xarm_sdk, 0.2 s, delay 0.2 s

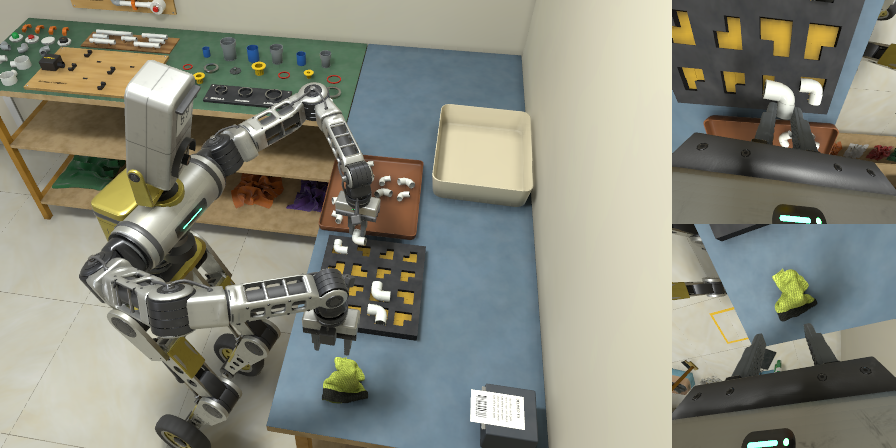R 533 -109 184, 0 0 -100, 97 26 0, 55. L 406 300 90, 0 1 -100, -99 -14 0, 21. Base. Camera 855 -704 1292, -31 61 -73, 90 44 -2
right.set_servo_cartesian([533.4, -109.5, 183.9, -180.0, -0.1, 104.9])
right.set_gripper_position(422)
left.set_servo_cartesian([406.2, 300.1, 89.9, 179.8, 0.4, -81.8])
left.set_gripper_position(163)
base.move(0.0, 0.0, 0.0)

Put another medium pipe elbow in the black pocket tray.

right.set_servo_cartesian([533.4, -109.6, 183.8, -180.0, -0.2, 104.9])
left.set_servo_cartesian([432.6, 233.8, 76.6, 180.2, 0.1, -73.0])
left.set_gripper_position(1)
